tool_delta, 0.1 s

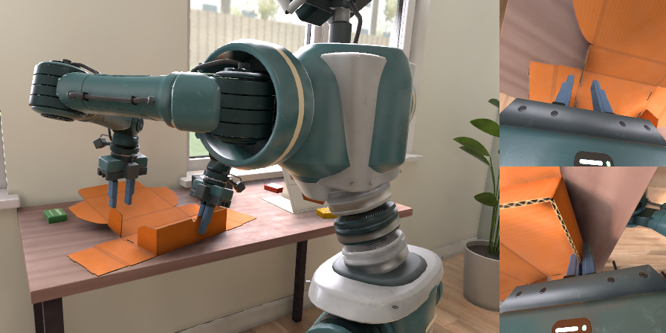R -115 375 974, -25 94 -24, 76 4 -65, 2. L -320 304 962, -14 98 11, 65 1 76, 33. Base. Camera 410, 1 20 98, 100 -4 0

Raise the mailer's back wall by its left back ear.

R500500501500500500498 L503500503500497500500
